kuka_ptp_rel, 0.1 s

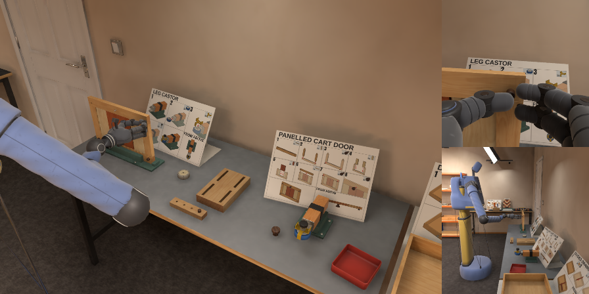R joints 31 41 -81 115 70 -35 110, 781 -154 255, 100 2 -4, 2 -100 0, 1, tips 0 -14 159, 15 10 160, -15 10 160. Torso joints 892. Base. Camera -260 -1311 1101, 69 48 -54, 56 -83 -2

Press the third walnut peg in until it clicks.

PTP_REL {A1 0.13, A2 0.00, A3 0.10, A4 -0.17, A5 -0.27, A6 -0.10, A7 0.24}
GRIP(0.0)
SET_thumb({thumb_x 0.0, thumb_y 1.0, thumb_z 0.0})
